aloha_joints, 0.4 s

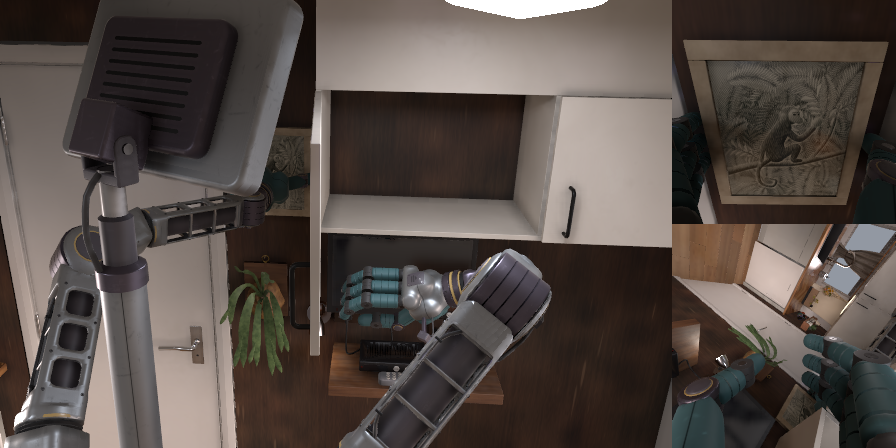R joints 48 25 29 90 38 73 -144, 704 -264 1413, 25 89 -39, -43 46 77, 64, tips 0 -48 232, 37 45 234, 0 45 234, -37 45 234. L joints 1 49 39 67 39 -39 7, 1135 21 1638, 100 0 -1, 0 -100 0, 202, tips 0 141 218, 37 -138 220, 0 -138 220, -37 -138 221. Torso joints 231. Camera -634 -286 2128, 94 6 -34, 7 -100 1
[0.021, 0.863, 0.683, 1.165, 0.675, -0.685, 0.123, 1.00, 0.000, 0.141, 0.218, 0.037, -0.138, 0.220, 0.000, -0.138, 0.220, -0.037, -0.138, 0.221, 0.836, 0.433, 0.514, 1.570, 0.660, 1.277, -2.520, 0.32, 0.000, -0.048, 0.232, 0.037, 0.045, 0.234, 0.000, 0.045, 0.234, -0.037, 0.045, 0.234, 0.231]

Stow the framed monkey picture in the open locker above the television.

[0.027, 0.858, 0.685, 1.181, 0.660, -0.692, 0.139, 1.00, 0.000, 0.116, 0.231, 0.037, -0.122, 0.229, 0.000, -0.122, 0.229, -0.037, -0.123, 0.229, 0.835, 0.435, 0.514, 1.567, 0.659, 1.278, -2.519, 0.32, 0.000, -0.048, 0.232, 0.037, 0.045, 0.234, 0.000, 0.045, 0.234, -0.037, 0.045, 0.234, 0.231]
